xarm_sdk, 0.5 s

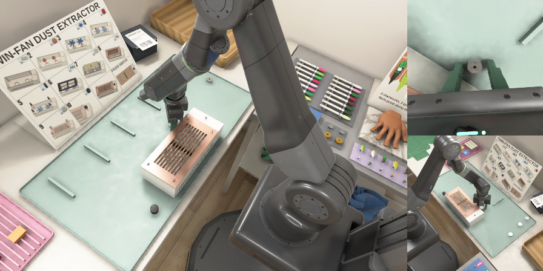R 517 -111 23, 0 0 -100, 69 -73 0, 41. Base. Camera 205 380 790, 21 -54 -82, -85 -51 12
arm.set_servo_cartesian([516.7, -110.8, 23.0, 180.0, 0.2, 43.3])
arm.set_gripper_position(313)
base.move(0.0, 0.0, 0.0)

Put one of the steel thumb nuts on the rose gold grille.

arm.set_servo_cartesian([516.8, -110.8, 20.7, 180.0, 0.1, 43.3])
arm.set_gripper_position(73)
base.move(0.2, 0.0, 0.0)
